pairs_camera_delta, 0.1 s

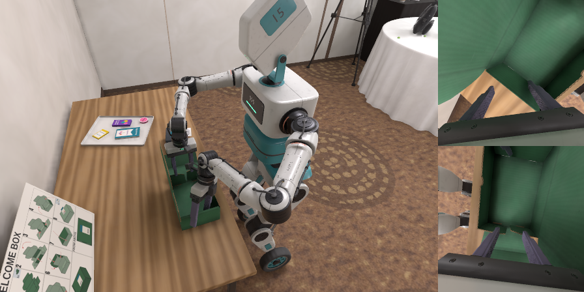R -165 114 1202, -1 77 64, -94 22 -27, 64. L -75 281 1037, -14 90 41, 44 -32 84, 94. Base. Camera 953, 0 -76 -65

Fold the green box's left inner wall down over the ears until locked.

R: position x=-1 y=+9 z=+11 rotation rx=+0.6 ry=+0.5 rz=-0.1 grip=+2 | L: position x=-2 y=-1 z=-4 rotation rx=-3.7 ry=+4.3 rz=+6.5 grip=+20 | base forward=+0 left=+0 turn_left=+0.0
